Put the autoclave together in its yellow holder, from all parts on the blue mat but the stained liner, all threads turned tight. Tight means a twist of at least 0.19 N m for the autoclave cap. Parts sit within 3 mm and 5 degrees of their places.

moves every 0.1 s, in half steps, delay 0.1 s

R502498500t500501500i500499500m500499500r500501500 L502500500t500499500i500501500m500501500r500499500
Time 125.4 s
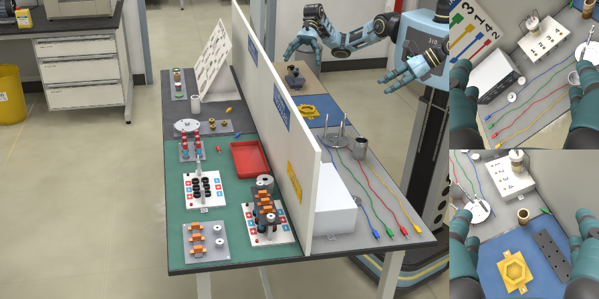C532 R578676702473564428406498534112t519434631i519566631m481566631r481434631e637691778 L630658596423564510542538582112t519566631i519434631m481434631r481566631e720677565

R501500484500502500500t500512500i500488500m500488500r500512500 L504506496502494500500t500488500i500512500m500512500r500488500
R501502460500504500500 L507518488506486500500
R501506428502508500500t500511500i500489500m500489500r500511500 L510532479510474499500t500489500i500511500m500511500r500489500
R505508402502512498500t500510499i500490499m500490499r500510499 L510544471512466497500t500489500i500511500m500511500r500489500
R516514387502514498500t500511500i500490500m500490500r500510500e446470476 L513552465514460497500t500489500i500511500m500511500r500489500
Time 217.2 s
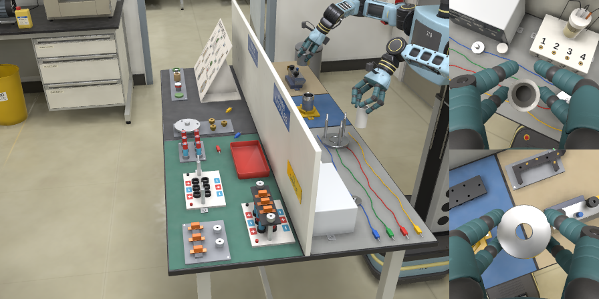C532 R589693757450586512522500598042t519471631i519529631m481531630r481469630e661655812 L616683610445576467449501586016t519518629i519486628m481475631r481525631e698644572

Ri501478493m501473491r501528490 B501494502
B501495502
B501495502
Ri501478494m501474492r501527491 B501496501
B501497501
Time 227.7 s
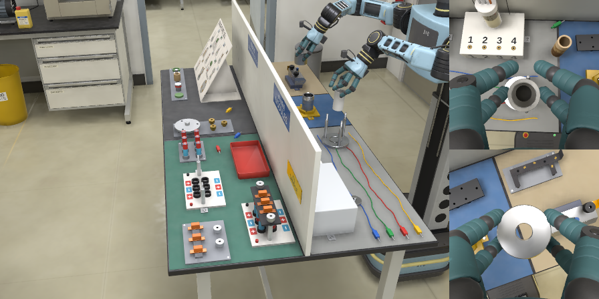C532 R587693760450586511521500598042t519471631i519529631m481531630r481469630e659655816 L603687654437577491487502599016t519518629i519486628m481475631r481525631e672639591

L469518628502540502500
L469518628502540502500
L469518628502540500500
L467518626502540500500e452510581
L467520626502538500500
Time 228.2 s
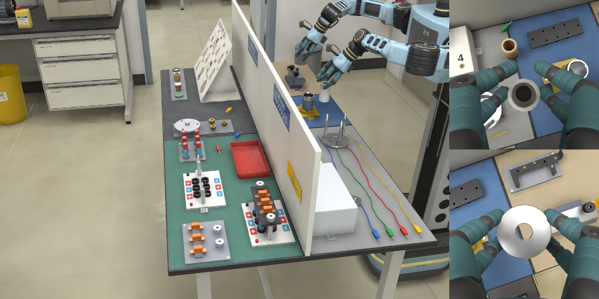C532 R587693760450586511521500598042t519471631i519529631m481531630r481469630e659655816 L595692683437577510517501599016t519518629i519486628m481475631r481525631e657641607

L469522622502538502500
L470524616502536502500
L477520595502530502500
L483514571502524502500
L491506539
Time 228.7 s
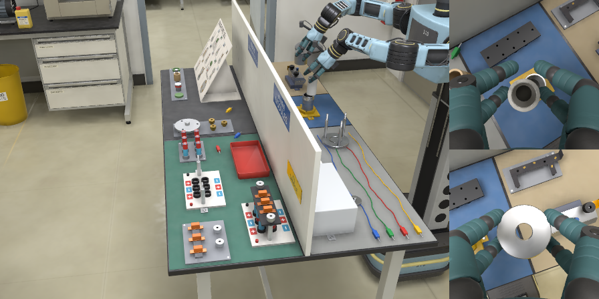C532 R587693760450586511521500598042t519471631i519529631m481531630r481469630e659655816 L588697710442578526542501591016t519518629i519486628m481475631r481525631e649645625

hold
hold
hold
hold
hold
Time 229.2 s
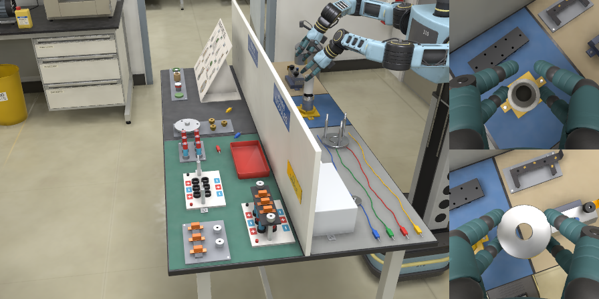C532 R587693760450586511521500598042t519471631i519529631m481531630r481469630e659655816 L586698715443577530548501588016t519518629i519486628m481475631r481525631e648646629

hold
L504498496
L504498494
hold
hold
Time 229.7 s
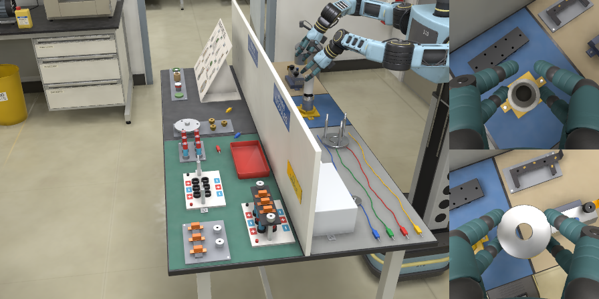C532 R587693760450586511521500598042t519471631i519529631m481531630r481469630e659655816 L586698715443577530548501588016t519518629i519486628m481475631r481525631e648646628

hold
hold
hold
hold
hold
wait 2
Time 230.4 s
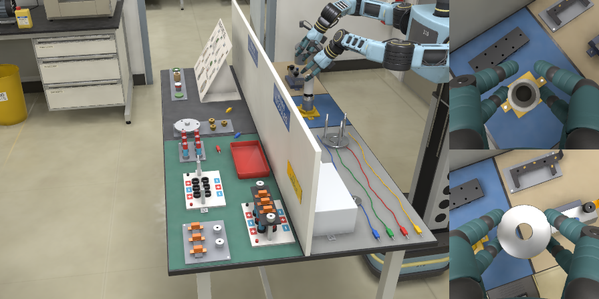C532 R587693760450586511521500598042t519471631i519529631m481531630r481469630e659655816 L586698715443577530548501588016t519518629i519486628m481475631r481525631e648646628

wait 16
L506508498
L508520499498500498500
L506530498
L504534498
L504546498
L504558498
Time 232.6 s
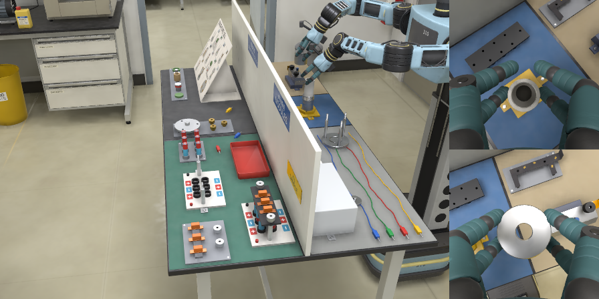C532 R587693760450586511521500598042t519471631i519529631m481531630r481469630e659655816 L587703715444578529548501588016t519518629i519486628m481475631r481525631e648648629

L504560498
L504554496
L504540498
L504528498
L504514498
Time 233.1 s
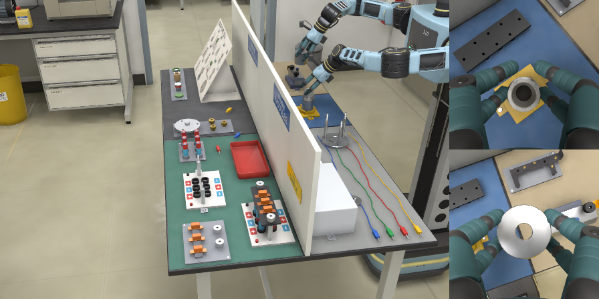C532 R587693760450586511521500598042t519471631i519529631m481531630r481469630e659655816 L587715715444578529548501588016t519518629i519486628m481475631r481525631e648655630

hold
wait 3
Lt500502500i500498500m500511497r500490497
L504498498t500508501i500490502m500502499r500499499
Lt500516502i500480503m500492500r500509500
Lt500517502i500479503m500489500r500512501
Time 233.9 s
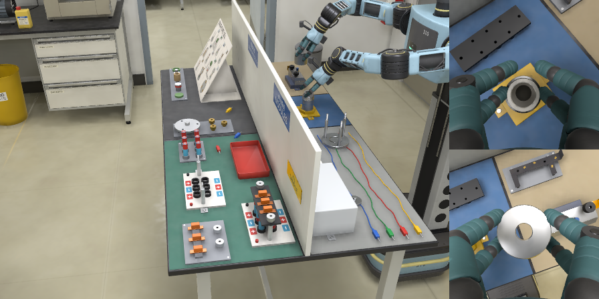C532 R587693760450586511521500598042t519471631i519529631m481531630r481469630e659655816 L587717715444578529548501588020t519520629i519484628m481474631r481525630e648655630

Lm500489500r500513501
Lr500508500
Lm500497500r500503500
L502494496
L502472496
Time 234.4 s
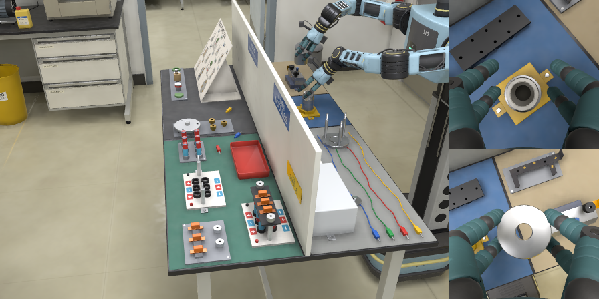C532 R587693760450586511521500598042t519471631i519529631m481531630r481469630e659655816 L587717715444578529548501588057t519537631i519464631m481462631r481538631e648655630

L502444496
L505420492
L505408482502498502500
L507414452502494506500
L512428419501490510500e523460427
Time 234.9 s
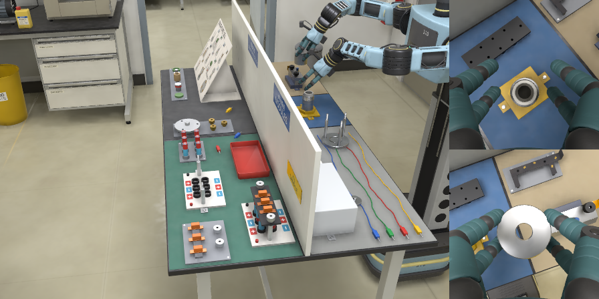C532 R587693760450586511521500598042t519471631i519529631m481531630r481469630e659655816 L587703713443577529547501588057t519537631i519464631m481462631r481537631e649648626

L514446389501486512500e535470406
L517460375503484512500e546478397
L515478369503482514500e554492396
L516494367503482514500e559502402
L516506367503480514500
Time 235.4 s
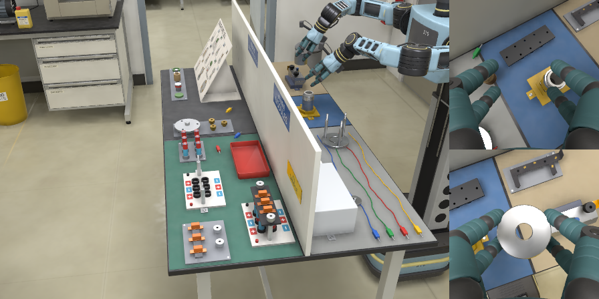C532 R587693760450586511521500598042t519471631i519529631m481531630r481469630e659655816 L590693692435571525539503592057t519537631i519464631m481462631r481537631e656643608

L518514367503480514500
L518518365501482514500
L518520365501482514500
L518520365501482514500
L518518367503482514500
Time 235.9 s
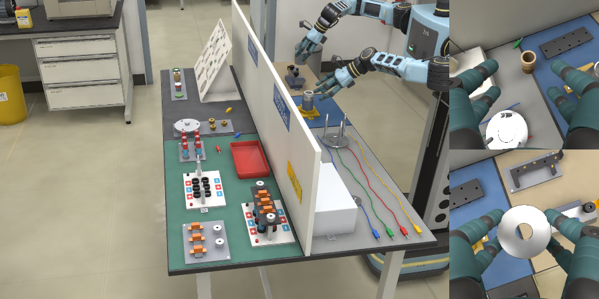C532 R587693760450586511521500598042t519471631i519529631m481531630r481469630e659655816 L592695662424563517525505597057t519537631i519464631m481462631r481537631e673648588

L517518369503482514500e596520449
L517518369503482514500e595514457
L515518369503480514500
L515518375501482514500
L513514401501486510500
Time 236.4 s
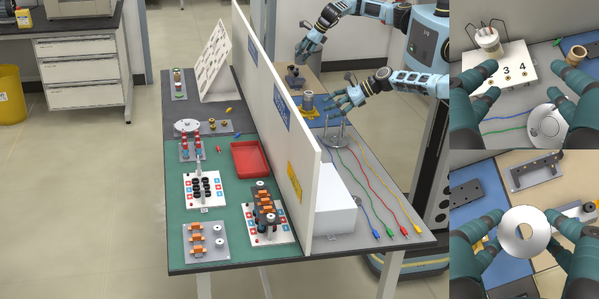C532 R587693760450586511521500598042t519471631i519529631m481531630r481469630e659655816 L596699633416554507511504599057t519537631i519464631m481462631r481537631e695652576

L511510433499490508500
L507506454500492506500
L505504464502494504500
L504504466502496504500
L504502466502496504500
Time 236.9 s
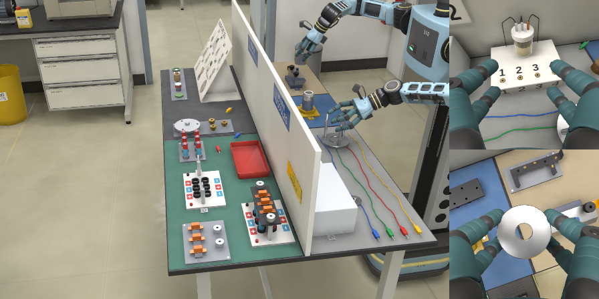C532 R587693760450586511521500598042t519471631i519529631m481531630r481469630e659655816 L597702617413548501503504600057t519537631i519464631m481462631r481537631e706655574

L507504464500494504500
L507504464500494504500
L507506464500494506500
L507508464
L507508464502496506500
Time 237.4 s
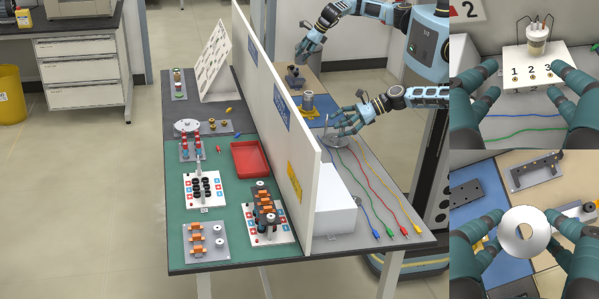C532 R587693760450586511521500598042t519471631i519529631m481531630r481469630e658656816 L598703609411546498499503600057t519537631i519464631m481462631r481537631e712658574

L507506462502494506500
L507508462502494506500
L507510462500494506500
L506516446499492508500
L510534420501488510500
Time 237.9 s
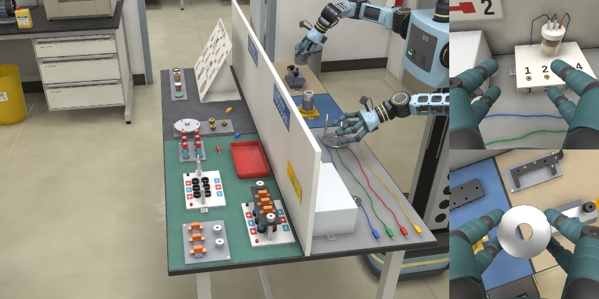C532 R587693760450586511521500598042t519471631i519529631m481531630r481469630e658659815 L599705601410543495496502600057t519537631i519464631m481462631r481537631e716661573

L513550399503486512500
Re508438505 L516562391503484514500e560642524
Re512422507 L515560405501486514500e554654534
Re513426509 L514558417499486516500e547658540
Ri501478494m501473492r501527491e507464509 L509560428e541662541
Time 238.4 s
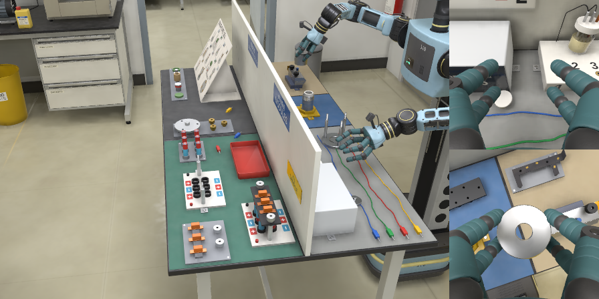C532 R587693758450586511520499598042t519471631i519529631m481531630r481469630e657659815 L601712584409540490489501599057t519537631i519464631m481462631r481537631e723669574

Re496490506 L499554462e525656540
Re492496503 Le507636537
Re492498503 Le502612532
Re492498505 Le502602532
Re494498506 Le502600530
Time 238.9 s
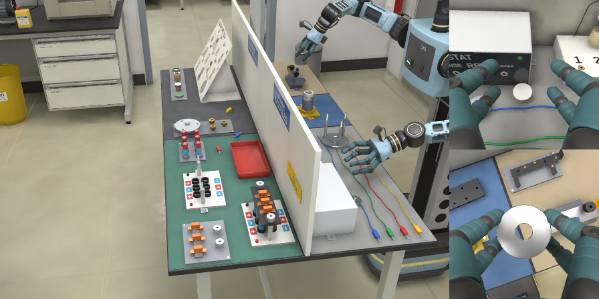C532 R587693760450586511521499598042t519471631i519529631m481531630r481469630e659655815 L604718576408538489487499599057t519537631i519464631m481462631r481537631e728677575

Re494498506 Le502602524
Re492498505 Le500596524
Re490494505 Le500582524
Re489494507 Le500580524
Re489496507 Le500580524
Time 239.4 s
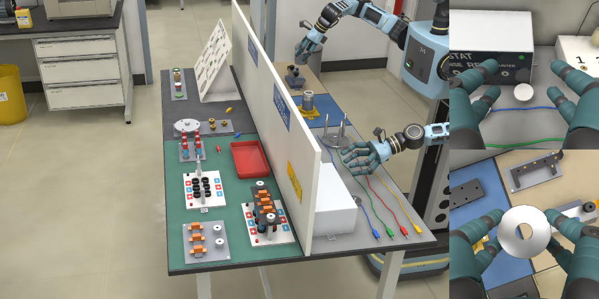C532 R587693760450586511521499598042t519471631i519529631m481531630r481469630e660655815 L603719575408537488486499599057t519537631i519464631m481462631r481537631e728679575

Re489496507
Re489496507
Re489496507 Le504584526
Re489496507 L495504508498494504500e506578523
Re489496507 L495502516500494496500e497548512
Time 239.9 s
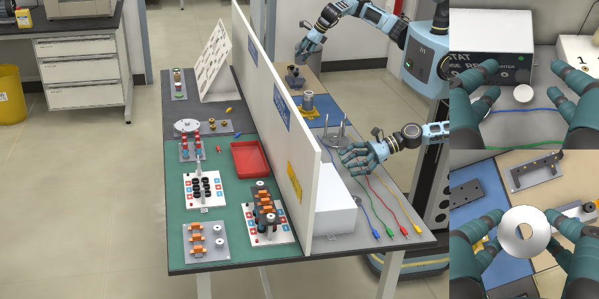C532 R587693760450586511521499598042t519471631i519529631m481531630r481469630e660655815 L602719575409538487486499599057t519537631i519464631m481462631r481537631e726678575

Re489496507 L492500526501494486500e485544509
Re489496507 L490498533502496474500e481578517
Re489496507 L485496535504498468500e472588520
Re489496507 L485496537505498464500e459564511
Re489496507 L484496533504498466500e450536504
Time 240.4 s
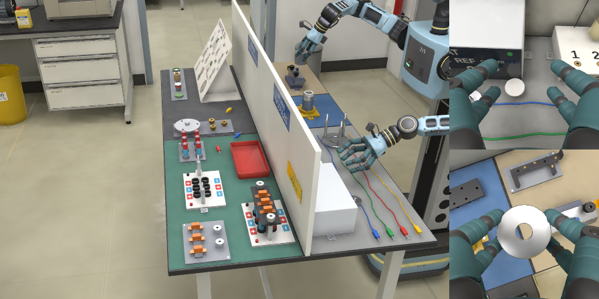C532 R587693760450586511521499598042t519471631i519529631m481531630r481469630e660655815 L602719580414550488485499599057t519537631i519464631m481462631r481537631e723675574

Re489496507 L484496527502498470500e464564552
Re489496507 L486500523502498476500e472578552
L492510522507496480500e482590553
Re494498506 Le500612554
L524560480e524626554
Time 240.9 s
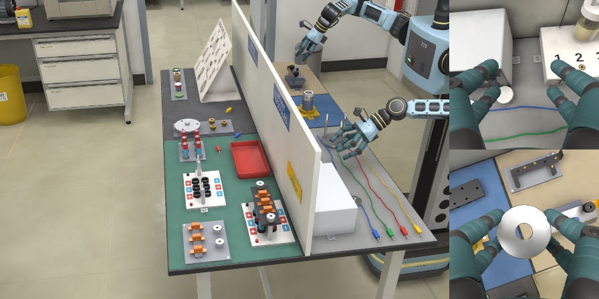C532 R587693760450586511521499598042t519471631i519529631m481531630r481469630e659654815 L595710589420559489492508599057t519537631i519464631m481462631r481537631e714666573

Re496506502 Le546626551
hold
hold
hold
hold
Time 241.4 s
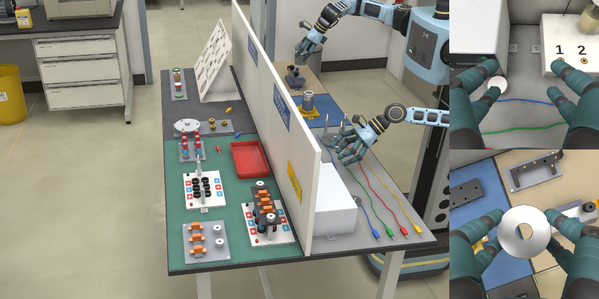C532 R587693760450586511521500598042t519471631i519529631m481531630r481469630e659655816 L599718586424564489485499599058t519537631i519464631m481462631r481537631e715680578

hold
hold
hold
hold
hold
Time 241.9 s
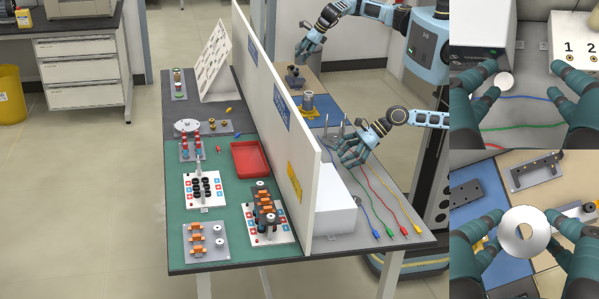C532 R587693760450586511521500598042t519471631i519529631m481531630r481469630e658655816 L599719585424564488483499599058t519537631i519464631m481462631r481537631e717682579

L504496502
hold
hold
hold
L502500498t500499500i500501500m500501500r500499500
L501508492497500508500t500498500i500503500m500503500r500497500
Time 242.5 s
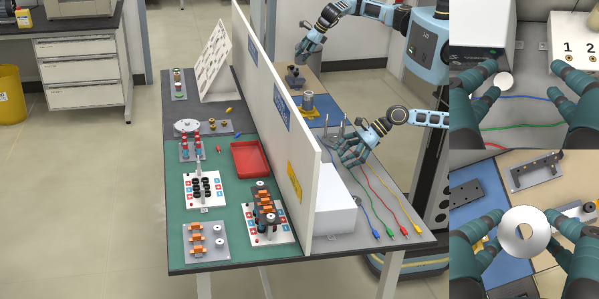C532 R587693760450586511521500598042t519471631i519529631m481531630r481469630e659655816 L599719585424564488483500599058t519537631i519464631m481462631r481537631e717682579

L499520482497500516500t500494499i500509499m500509499r500491499
L496532472496500528500t500499500i500502500m500502500r500498500
L495540464496500534500t500495499i500507499m500507499r500493499
L495544460493500538500t500499500i500499500m500500501r500501500e525568542
L495544460493500536500e520580554
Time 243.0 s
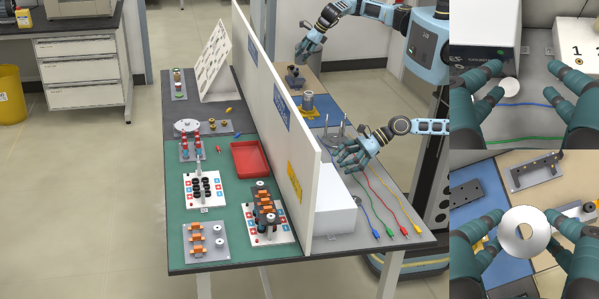C532 R587693760450586511521500598042t519471631i519529631m481531630r481469630e659655816 L598723581416553486484499599049t519534631i519468631m481467630r481532631e720686581

L494546470494500528500e506576553
L491548479497498518500m500499500e493562546
L489544489497498510500i500499501e485546537
L488536495t500494501i500506501m500506500r500494501e482534529
L494522500t500488500i500512500m500512500r500488500e486522521
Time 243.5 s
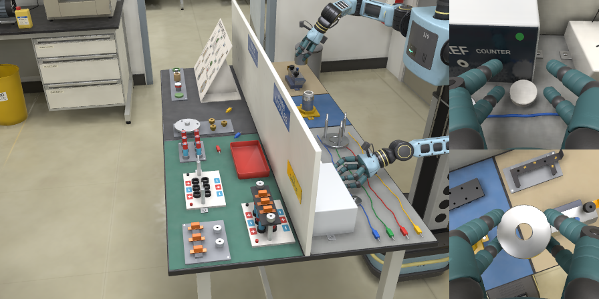C532 R587693760450586511521500598042t519471631i519529631m481531630r481469630e658655816 L595733574408536485484500599048t519532631i519468631m481467631r481533631e721700591

L498510500t500488500i500512500m500512500e491514513
Lt500495500i500505500m500505500r500495500e495508508
Lt500499499i500504498m500505498r500495498
Lt500498499i500507498m500510497r500489497
Lt500495498i500509497m500513496r500486496
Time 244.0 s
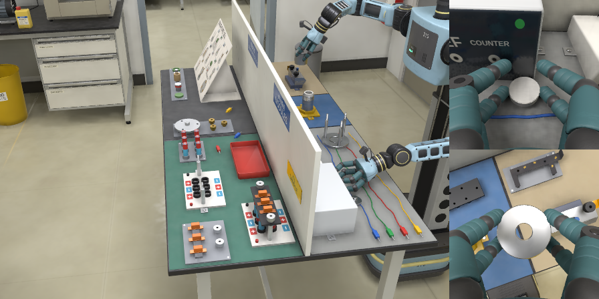C532 R587693760450586511521500598042t519471631i519529631m481531630r481469630e659655816 L594736574408536484483500599027t519522631i519478631m481474632r481526631e720703594

Lm500513496
hold
hold
hold
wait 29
Le497488488
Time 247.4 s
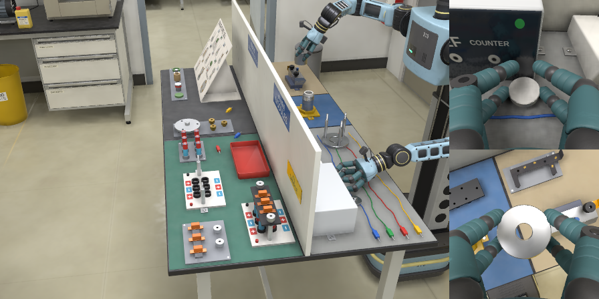C532 R587693760450586511521500598042t519471631i519529631m481531630r481469630e658655816 L594736574408536485483500599014t519517629i519487628m481475631r481525631e720703594

Le495478480
hold
Le495484486
hold
hold
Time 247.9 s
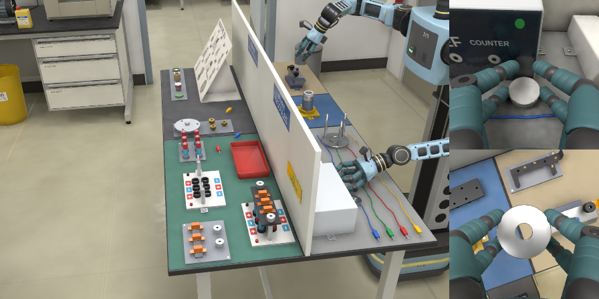C532 R587693760450586511521500598042t519471631i519529631m481531630r481469630e658655816 L594736574408536484483500599014t519517629i519487628m481475631r481525631e720700591

hold
hold
hold
hold
hold
hold
hold
hold
hold
hold
hold
hold
hold
hold
hold
hold
hold
hold
hold
hold
hold
hold
hold
hold
hold
hold
hold
hold
hold
hold
hold
hold
hold
hold
hold
hold
hold
Ri501478494m501473491r501528490
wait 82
L512478503
L521456510500500498500e525490494
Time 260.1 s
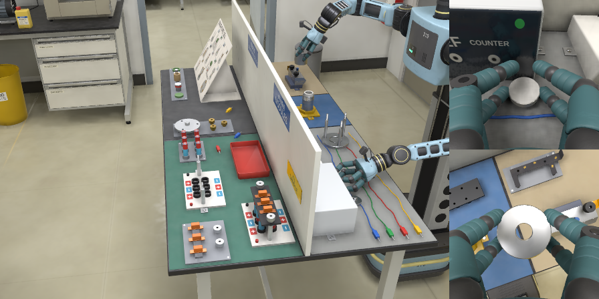C532 R587693760450586511521500598042t519471631i519529631m481531630r481469630e659655816 L595736574408536485483500599014t519517629i519487628m481475631r481526631e720699590

L524432526500502496500e529490494
L519422545501504492500e520496499
L513412567503506488500e508494497
L508406581503510484500e495486488
L503408592501514484500e481476479
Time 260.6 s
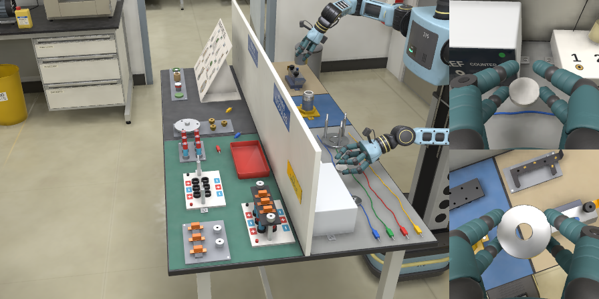C532 R587693760450586511521500598042t519471631i519529631m481531630r481469630e658655816 L598719585410542488486500599014t519517629i519487628m481475631r481526631e724697589

L499412600501520486500
L494420606501524488500
L492428610501528490500
L488436613501530492500
L488444617500532494500
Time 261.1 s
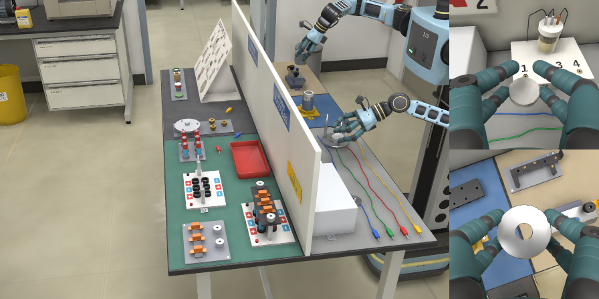C532 R587693760450586511521500598042t519471631i519529631m481531630r481469630e658655816 L597704605414550501501500600014t519517629i519487628m481475631r481526631e718692585

L489454624500532496500
L491466626502534498500
L493476630502534502500
L495486630502534502500
L495494630502532504500
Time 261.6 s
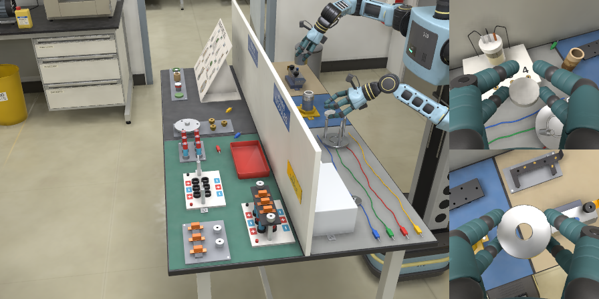C532 R587693760450586511521500598042t519471631i519529631m481531630r481469630e658655816 L594696633417552521525500597014t519517629i519487628m481475631r481526631e704693586

L496498632504532504500
L496500632504532504500
L496500632504532504500
L497502630502532504500
L496504632504532506500
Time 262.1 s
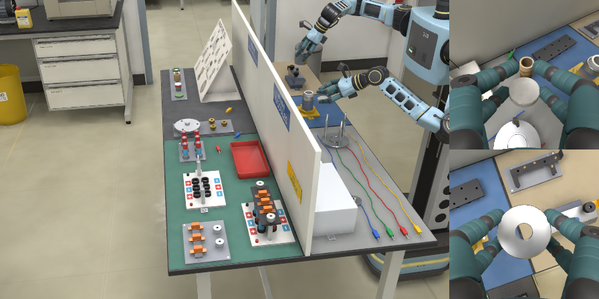C532 R587693760450586511521500598042t519471631i519529631m481531630r481469630e659655816 L593696662423550540546499589014t519517629i519487628m481475631r481526631e692699595

L495510630504532506500
L495518630506532506500
L495526628506530506500e459522567
L495534626507530509500
L495542622509528509500
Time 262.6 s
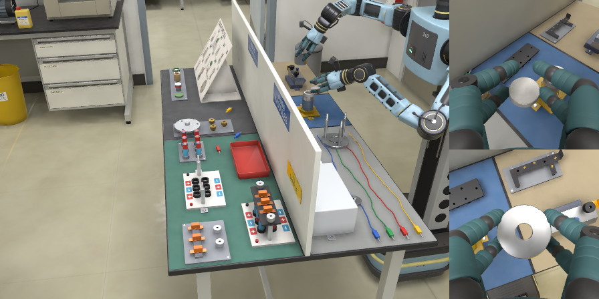C532 R587693760450586511521500598042t519471631i519529631m481531630r481469630e659655816 L591701694434545560567500574014t519517629i519487628m481475631r481526631e679704611

L496544612509526509500
L498540590507520509500
L499530566506516506500
L501518538504510504500
hold
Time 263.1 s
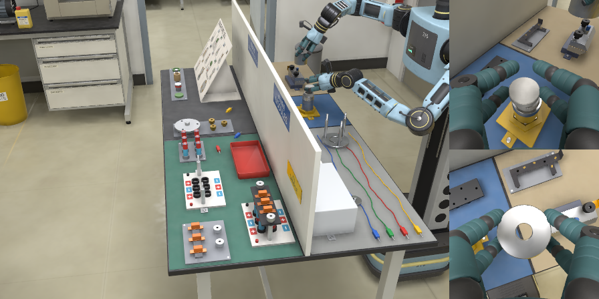C532 R587693760450586511521500598042t519471631i519529631m481531630r481469630e659655816 L590708712441539571577500564014t519517629i519487628m481475631r481526631e675706620

hold
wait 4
L502500496
hold
hold
L502498498
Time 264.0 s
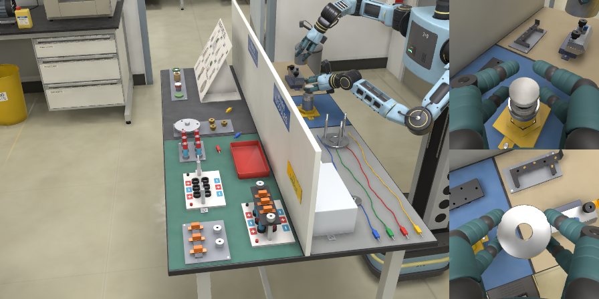C532 R587693760450586511521500598042t519471631i519529631m481531630r481469630e659655816 L590709713442538572578500563014t519517629i519487628m481475631r481526631e675706621

hold
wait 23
L504506496504500502500
L504514496506500504500
L504518496
L504516496
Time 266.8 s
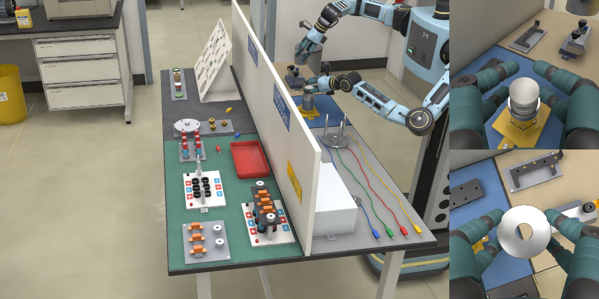C532 R587693760450586511521500598042t519471631i519529631m481531630r481469630e659655816 L590710713442536573578500563014t519517629i519487628m481475631r481526631e676706620

L504514498
L504512498
hold
L504504498
hold
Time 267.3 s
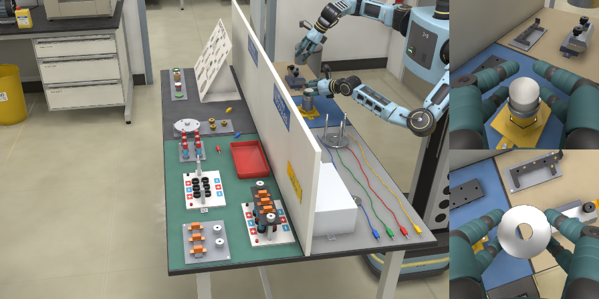C532 R587693760450586511521500598042t519471631i519529631m481531630r481469630e659655816 L590713713441535573578500563014t519517629i519487628m481475631r481526631e677707620

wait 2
Lt500501500m500512497r500488497
L502496498t500505501i500494501m500507498r500493498
Lt500514502i500484503m500496500r500503500
Lt500518502i500477503m500489500r500511500
Lt500515501m500488500r500512500
L504498498t500509500
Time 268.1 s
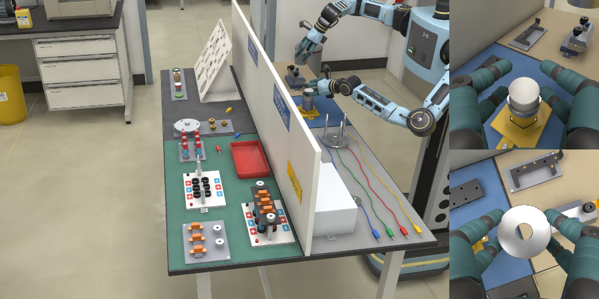C532 R587693760450586511521500598042t519471631i519529631m481531630r481469630e659655816 L590713713441535573578500563037t519528631i519475630m481472631r481528631e677707620

Li500494500m500495500r500505500
Lr500501500
hold
L504484496
L506458494
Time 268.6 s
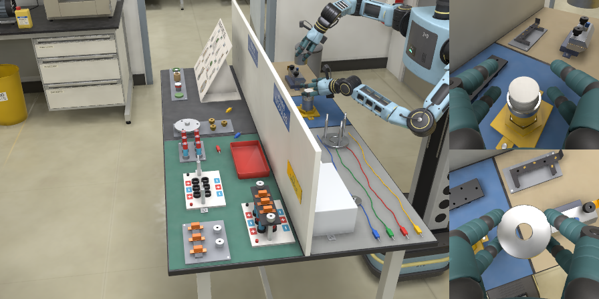C532 R587693760450586511521500598042t519471631i519529631m481531630r481469630e659655816 L590713713441535573578500563058t519537631i519463631m481463631r481537631e677707620

L509432489
L509414481500498500500
L513418457500492498500
L516436423500482494500e517494465
L518458393499474492500t500498500i500502500m500502500r500498500
